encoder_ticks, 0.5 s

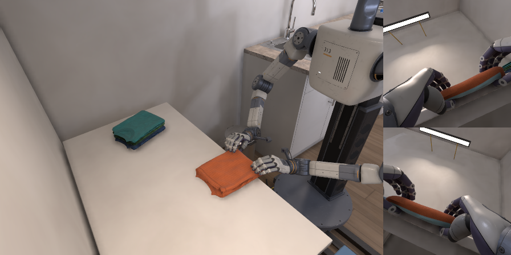R joints 16 32 -62 84 -121 -47 162, 541 -66 795, 79 52 -32, 33 6 94, 32, tips 15 23 124, 21 71 125, 4 71 125, -13 69 122, -28 71 109. L joints 13 27 -67 88 -100 -63 133, 519 63 795, 92 -22 -32, -34 -6 -94, 32, tips 15 -24 124, 21 -71 125, 4 -71 125, -12 -69 122, -28 -71 110. Torso joints 685. Base. Camera 995 637 1567, -27 -76 -59, -92 39 -8
2231,2415,1346,2999,666,1518,3896,32,15,23,124,21,71,125,4,71,125,-13,69,122,-28,71,109,2201,2356,1282,3053,913,1333,3560,32,15,-24,124,21,-71,125,4,-71,125,-12,-69,122,-28,-71,110,685,0,0,2048

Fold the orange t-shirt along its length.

2228,2417,1347,3006,668,1519,3891,17,15,32,124,21,63,125,4,62,125,-13,61,122,-27,63,109,2198,2357,1283,3060,914,1332,3555,17,15,-32,125,21,-63,125,4,-62,125,-12,-61,122,-28,-63,110,685,0,0,2048
